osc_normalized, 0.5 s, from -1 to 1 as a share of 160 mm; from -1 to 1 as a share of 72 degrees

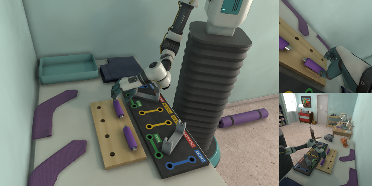R 416 -466 99, -4 -36 -93, 45 -84 31, 48, tips 15 15 125, 21 79 126, 4 79 125, -13 80 122, -27 81 109. Base. Camera 1179 -298 706, -81 -9 -59, -16 99 7

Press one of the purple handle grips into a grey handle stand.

[0.023, -0.048, -0.287, 0.000, 0.000, 0.000, 0.27, 0.000, 0.048, -0.002, 0.000, -0.043, -0.002, 0.000, -0.034, 0.000, 0.000, -0.052, 0.000, -0.001, -0.054, 0.001, 0.000, 0.000, 0.000]
